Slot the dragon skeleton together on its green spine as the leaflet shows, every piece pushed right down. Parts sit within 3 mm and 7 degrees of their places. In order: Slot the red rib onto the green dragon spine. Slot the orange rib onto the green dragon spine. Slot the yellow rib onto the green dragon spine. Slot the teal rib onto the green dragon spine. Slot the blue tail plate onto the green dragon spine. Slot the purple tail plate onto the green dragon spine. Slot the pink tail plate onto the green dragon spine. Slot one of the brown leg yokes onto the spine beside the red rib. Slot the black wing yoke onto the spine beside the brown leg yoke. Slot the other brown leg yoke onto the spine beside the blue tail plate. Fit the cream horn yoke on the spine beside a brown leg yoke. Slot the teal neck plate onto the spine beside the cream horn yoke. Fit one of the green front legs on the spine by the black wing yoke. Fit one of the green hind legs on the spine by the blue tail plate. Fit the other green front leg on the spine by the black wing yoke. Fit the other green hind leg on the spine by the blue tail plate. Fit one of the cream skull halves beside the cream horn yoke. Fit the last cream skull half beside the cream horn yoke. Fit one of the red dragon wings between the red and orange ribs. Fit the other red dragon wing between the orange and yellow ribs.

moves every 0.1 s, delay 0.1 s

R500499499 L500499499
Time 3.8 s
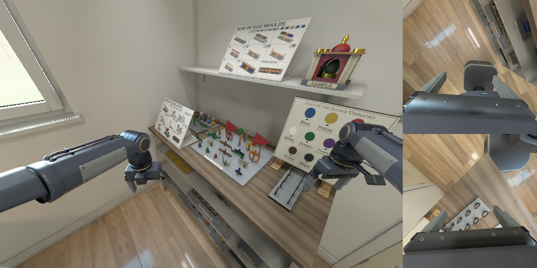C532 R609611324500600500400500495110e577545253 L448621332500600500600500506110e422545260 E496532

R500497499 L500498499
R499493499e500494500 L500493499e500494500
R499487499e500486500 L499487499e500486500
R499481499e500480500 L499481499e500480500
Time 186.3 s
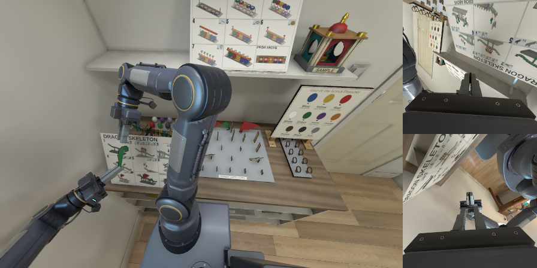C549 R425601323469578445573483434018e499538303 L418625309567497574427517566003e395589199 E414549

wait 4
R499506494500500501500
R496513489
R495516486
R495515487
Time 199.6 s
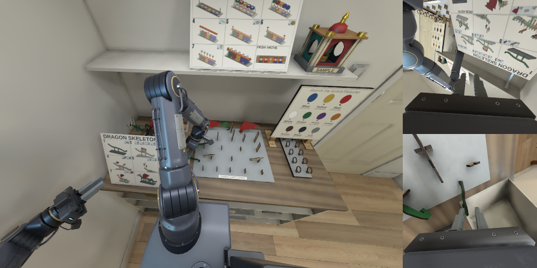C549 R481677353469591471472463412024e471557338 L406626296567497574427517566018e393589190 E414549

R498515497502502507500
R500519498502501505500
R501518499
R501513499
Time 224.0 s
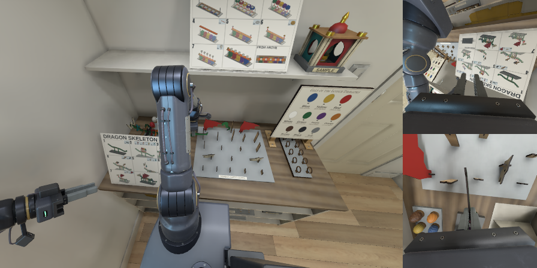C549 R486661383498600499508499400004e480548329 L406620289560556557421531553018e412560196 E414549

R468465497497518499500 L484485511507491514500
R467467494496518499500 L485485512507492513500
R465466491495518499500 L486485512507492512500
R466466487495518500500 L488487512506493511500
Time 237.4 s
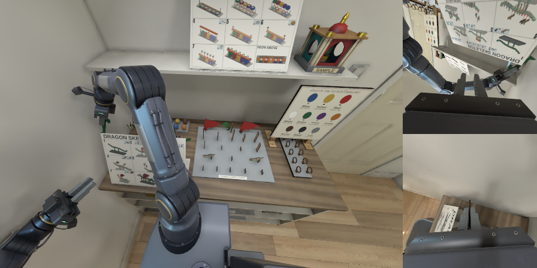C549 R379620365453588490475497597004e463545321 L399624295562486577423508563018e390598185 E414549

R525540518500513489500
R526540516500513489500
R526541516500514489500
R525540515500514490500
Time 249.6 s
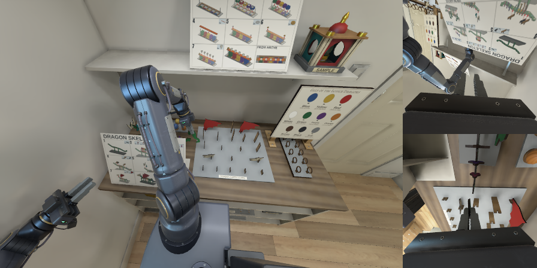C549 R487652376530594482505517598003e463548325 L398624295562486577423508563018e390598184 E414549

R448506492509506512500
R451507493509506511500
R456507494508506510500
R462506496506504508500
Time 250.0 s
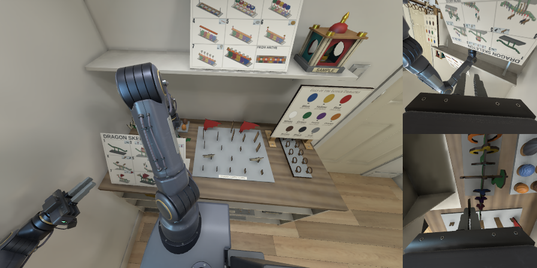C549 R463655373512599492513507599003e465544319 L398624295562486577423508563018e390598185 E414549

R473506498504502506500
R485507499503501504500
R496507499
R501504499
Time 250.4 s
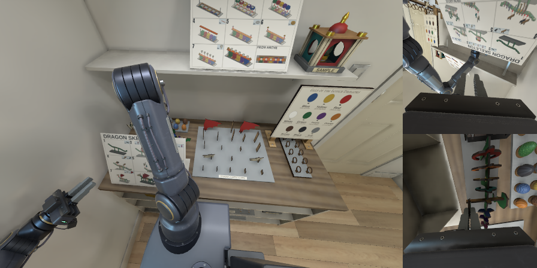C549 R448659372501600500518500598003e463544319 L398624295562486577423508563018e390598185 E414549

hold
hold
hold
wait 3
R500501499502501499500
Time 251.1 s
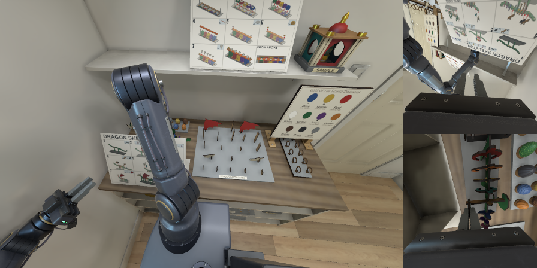C549 R448660372500600500518500598003e462544319 L398624295562486577423508563018e390598185 E414549

R500502499503501498500
R501504499
R502506500
R501507499
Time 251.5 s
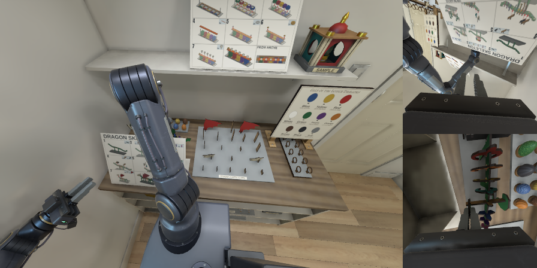C549 R448661372502600503519497598003e461545319 L398624295562486577423508563018e390598185 E414549

R501506499501500500500
R501505499502500500500
R501505498503500500500
R500504499503500500500
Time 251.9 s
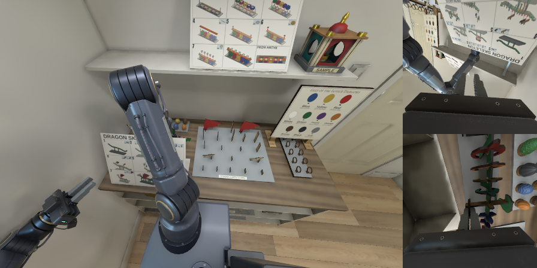C549 R448665372502600505519495598003e460546320 L398624295562486577423508563018e390598185 E414549

R501504499502500500500
R501504499500500500500
R501502499498500501500
R501501499497500501500
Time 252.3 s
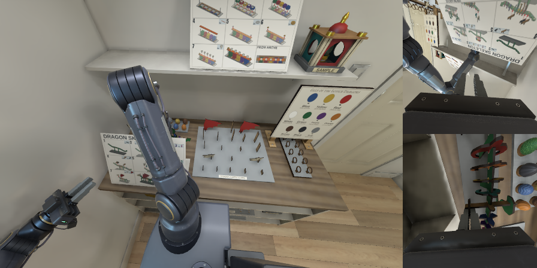C549 R448667372502600506519493598003e458546321 L398624295562486577423508563018e390598185 E414549

R501500499497500501500
R501499499498500501500
R501499499498500501500
hold
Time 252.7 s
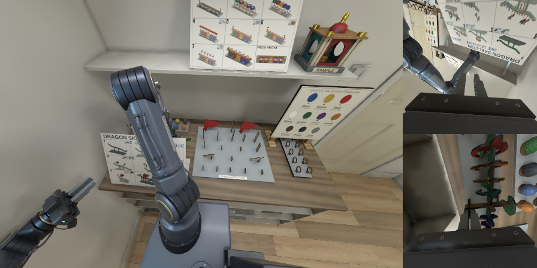C549 R448667372501600503519497598003e459547322 L398624295562486577423508563018e390598185 E414549

hold
R501499499500500500510
hold
R500498499
hold
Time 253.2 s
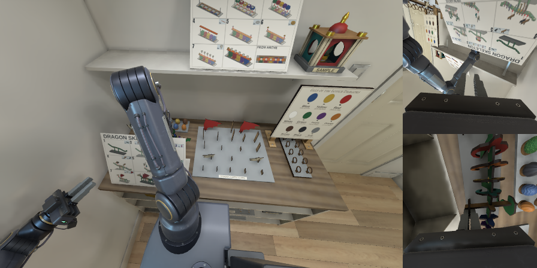C549 R448667372501600502519498598007e459547322 L398624295562486577423508563018e390598185 E414549

hold
hold
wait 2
R501488499
R502476499
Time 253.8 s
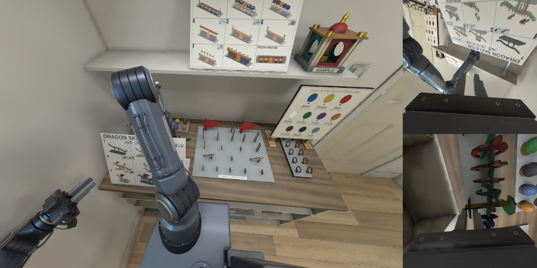C549 R448666372501600501519498598013e459547322 L398624295562486577423508563018e390598184 E414549

R507468498501497501500
R514468497501494502500
R527471496500492504500
R538475495500490506503
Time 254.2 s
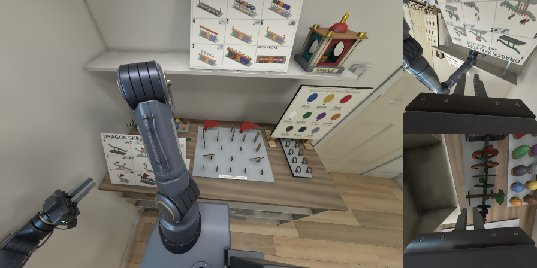C549 R452653372498600503513498599013e468542316 L399624295562486577423508563018e390598185 E414549

R545482493500490507500
R547490492499492507500
R547499492499495507500
R547507491500497508500
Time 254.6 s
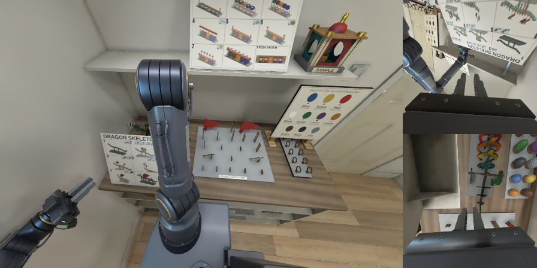C549 R472647369487599501501499600016e481538309 L398624295562486577423508563018e390598185 E414549

R544516489500500507500
R542523488500502507500
R538529487500504506500
R535532487500505506500e492524542
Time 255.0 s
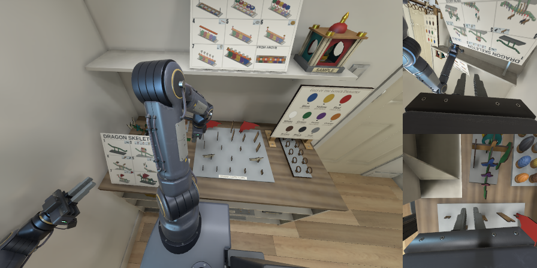C549 R488653365477597501501499600016e477540315 L398624295562486577423508563018e390598185 E414549

R531532486500505505500
R528530487500504504500
R522525489
R517520491500500501500
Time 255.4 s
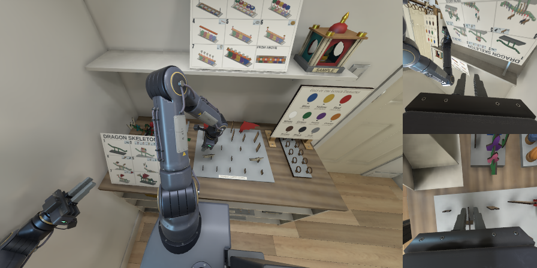C549 R503669358470595503509500600016e476551333 L398624295562486577423508563018e390598185 E414549

R509514495
R504509498
R501504499
hold
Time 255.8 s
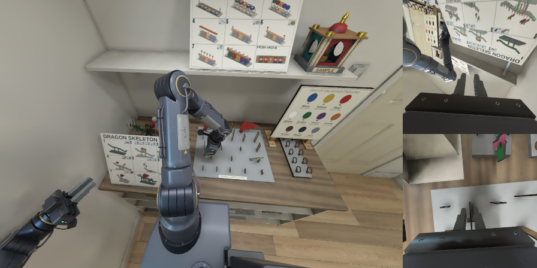C549 R506675357469595503509500600016e478558339 L398624295562486577423508563018e390598184 E414549

hold
hold
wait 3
R500510499501500501500
R500521499
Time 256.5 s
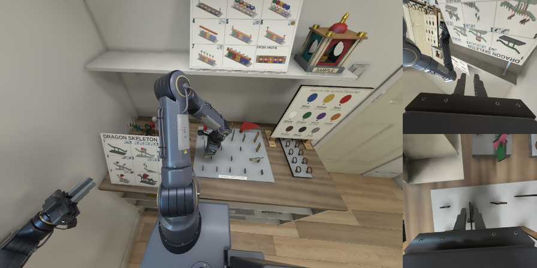C549 R506675357469595503509500600016e478558340 L398624295562486577423508563018e390598185 E414549

R501526499
R501524500
R501516499
R500507499
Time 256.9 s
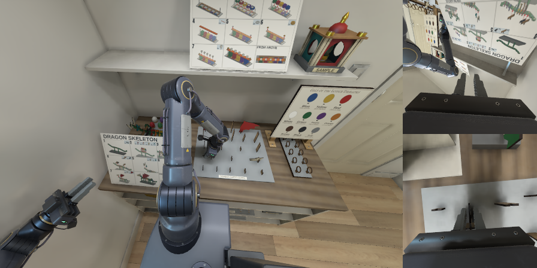C549 R506686357468595503509500600016e480566346 L398624295562486577423508563018e390598184 E414549

hold
R501500499
R501500499500500500484
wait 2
R501499499
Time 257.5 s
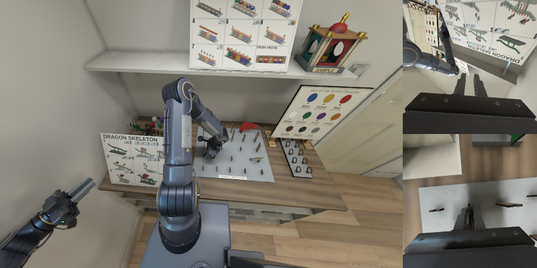C549 R506687357468595503509500600016e480567347 L398624295562486577423508563018e390598185 E414549

hold
hold
hold
hold
R501496499500500502500
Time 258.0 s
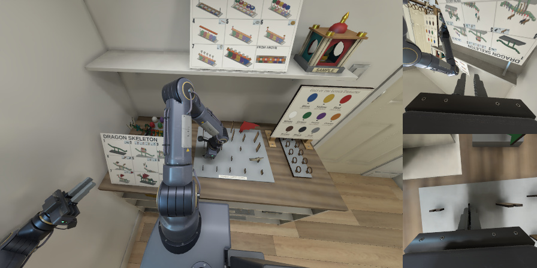C549 R506687357468595503509500600004e480567347 L398624295562486577423508563018e390598185 E414549

R501493499500500504500
R501491499
R501490499
R501491499
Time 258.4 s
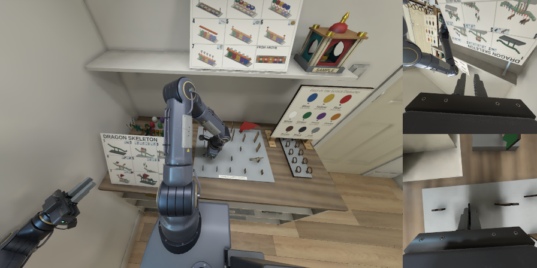C549 R506685357465594503509500600004e481567347 L398624295562486577423508563018e390598184 E414549

R500495499
hold
hold
R501487500
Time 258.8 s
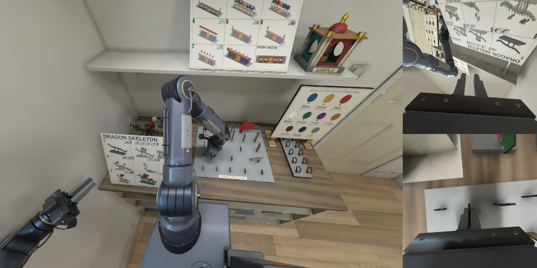C549 R505683357465594503509500600004e481565346 L398624295562486577423508563018e390598185 E414549

R500472500
R496460500
R492452501
R487450504
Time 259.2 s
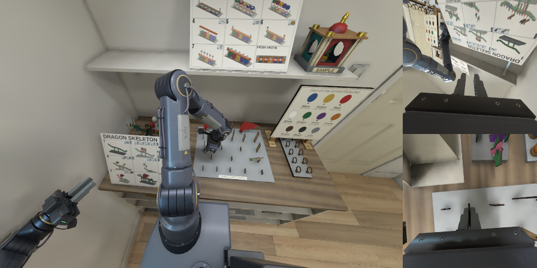C549 R505673357465594503509500600004e479557338 L398624295562486577423508563018e390598184 E414549

R482452506500501500500
R474456508
R468462510499501501500
R462468513499501501500
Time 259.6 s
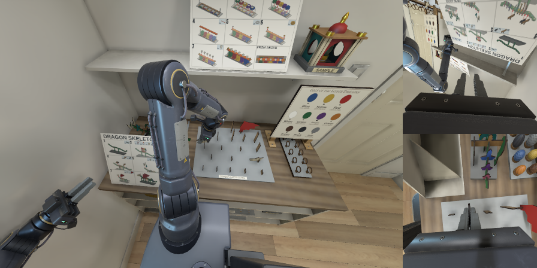C549 R495650361466594504510500600004e478542318 L398624295562486577423508563018e390598185 E414549

R458474514500501500500
R454479515
R453483515500502501500
R453488515500502501500
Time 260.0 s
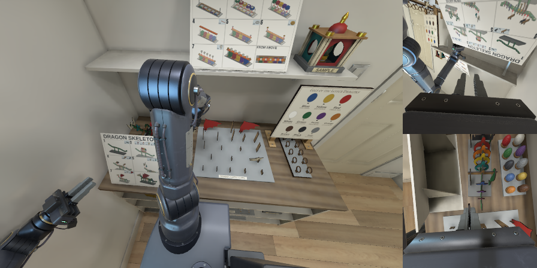C549 R476640368466594503511500599004e484536305 L398624295562486577423508563018e390598185 E414549

R451491516
R451495516500501500500
R450497516501502500500
R450498516
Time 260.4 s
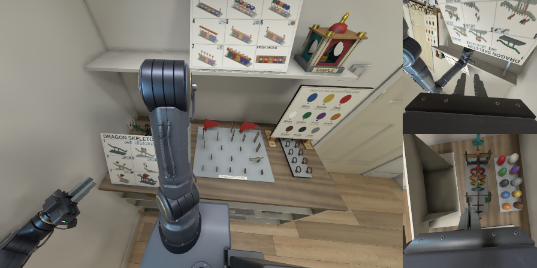C549 R454637375466594504513500599004e483537308 L398624295562486577423508563018e390598185 E414549

R450499516500501501500
R450501516500501501500
R450502516
R451502516501502500500
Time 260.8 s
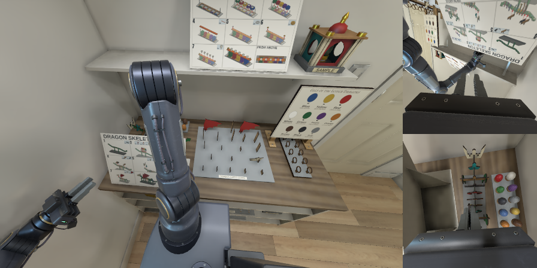C549 R435637382466594504514501599004e474540315 L398624295562486577423508563018e390598185 E414549

R452502515
R451503515
R451504516500501501500
R451505516
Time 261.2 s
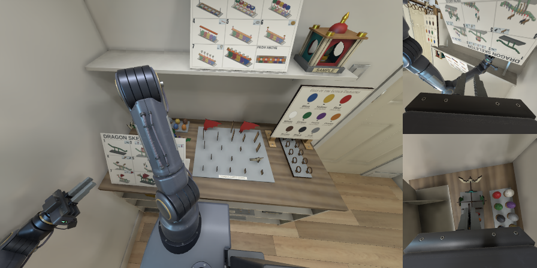C549 R410639390466594505516500599004e462547323 L398624295562486577423508563018e390598185 E414549

R452507516501501501500
R455509514501501501500
R460511512500501500500
R472515509
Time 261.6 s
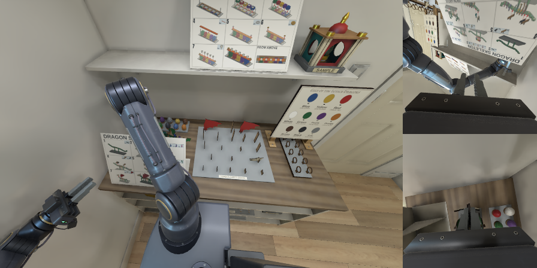C549 R389643397466594506518500598004e447558329 L399624295562486577423508563018e390598184 E414549

R484517506
R494514503501501501500
R499509500
R501504498
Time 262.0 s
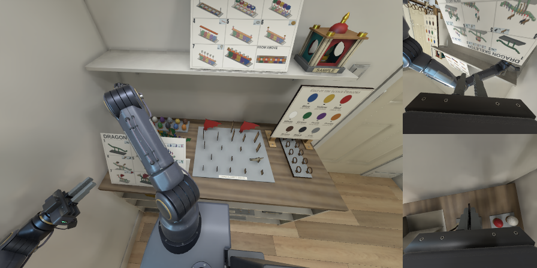C549 R383649400466594506518500598004e440566333 L399624295562486577423508563018e390598184 E414549

hold
hold
hold
hold
hold
hold
R501498499
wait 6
R502500499499501500500
